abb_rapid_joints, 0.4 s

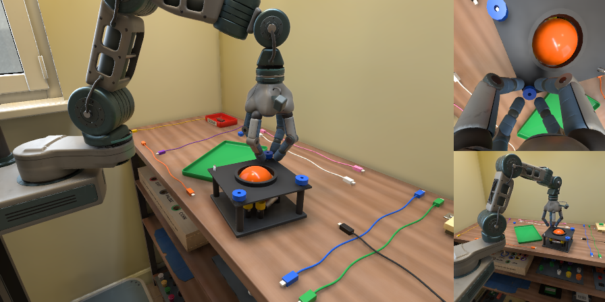R joints 34 7 17 97 0 66 -146, 493 -347 98, 0 0 -100, -25 97 0, 33, tips 0 -26 158, 26 0 157, 0 26 157, -26 0 157. Torso joints 572. Base. Camera 95 -787 345, 50 78 -38, 83 -55 -3
MoveAbsJ [33.8,6.8,17.5,96.6,0.5,65.9,-145.8], vmax, fine, tool0;
g_MoveTo 33.1;
Set_thumb [0.0,-26.0,157.6];
Set_index [25.6,0.0,157.3];
Set_middle [0.0,26.1,157.3];
Set_ring [-25.6,0.0,157.2];
Set_torso [572.5];
Set_base [0.0,0.0,0.0];

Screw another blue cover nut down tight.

MoveAbsJ [33.5,7.2,17.5,96.6,0.5,65.9,-143.8], vmax, fine, tool0;
g_MoveTo 16.7;
Set_thumb [0.0,-16.3,157.7];
Set_index [17.4,0.0,157.4];
Set_middle [0.0,17.9,157.4];
Set_ring [-19.1,0.0,157.2];
